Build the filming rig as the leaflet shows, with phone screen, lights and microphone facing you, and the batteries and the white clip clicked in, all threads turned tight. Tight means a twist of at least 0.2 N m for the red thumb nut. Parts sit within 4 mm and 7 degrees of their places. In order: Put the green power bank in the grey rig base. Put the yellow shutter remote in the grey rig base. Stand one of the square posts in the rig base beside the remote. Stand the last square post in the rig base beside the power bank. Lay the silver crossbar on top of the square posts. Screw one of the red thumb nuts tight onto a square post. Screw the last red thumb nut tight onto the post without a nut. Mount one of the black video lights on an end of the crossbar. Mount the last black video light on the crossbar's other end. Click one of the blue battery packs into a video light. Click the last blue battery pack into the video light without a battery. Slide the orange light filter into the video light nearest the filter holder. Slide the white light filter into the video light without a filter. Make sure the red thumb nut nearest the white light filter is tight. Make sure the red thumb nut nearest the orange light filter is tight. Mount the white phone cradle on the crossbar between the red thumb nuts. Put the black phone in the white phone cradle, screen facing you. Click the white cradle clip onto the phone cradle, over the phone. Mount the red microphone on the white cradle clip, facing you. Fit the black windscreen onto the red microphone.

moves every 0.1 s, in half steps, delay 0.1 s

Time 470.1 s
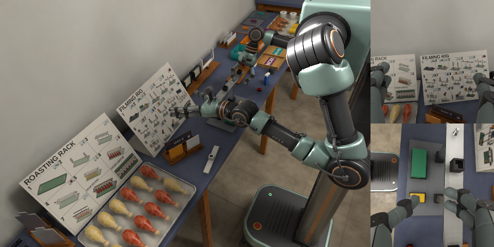C544 R558702536468592477412480544039t500471646i512527646m488527646e651655517 L488650438419518556559511580126t500575645i512426647m488426647e597650357

R575550546521482491500
R565560551522480486500
R557566555522480483500
R549570559519480479500
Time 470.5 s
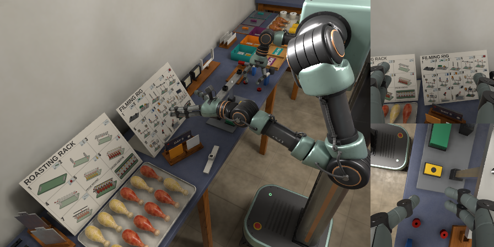C544 R573714547478597487406482528039t500471646i512527646m488527646e658651520 L488650438419518556559511580126t500575645i512426647m488426647e597650357

R545570561518480478500
R543564557514482480500
R542554552510484483500
R534542541510488485500
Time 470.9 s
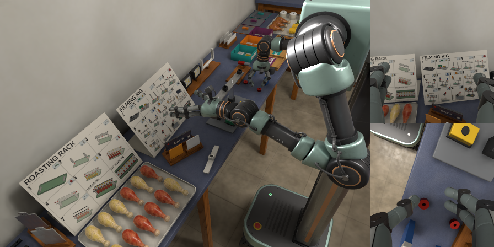C544 R583729560493600496401493513039t500471646i512527646m488527646e653653521 L487651438419518556559511580126t500575645i512426647m488426647e597650357

R525530530508490489500
R515516513505494493500
hold
R501498498
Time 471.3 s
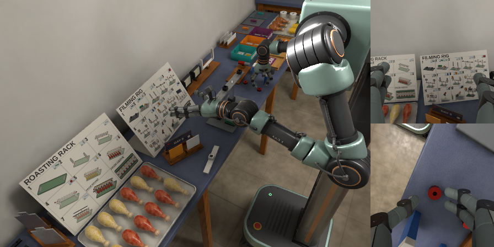C544 R588735566500600500400500506039t500471646i512527646m488527646e650653522 L487651438419518556559511580126t500575645i512426647m488426647e597650357

hold
R500500500
R497514500
R494530501t500504500i500497500m500497500
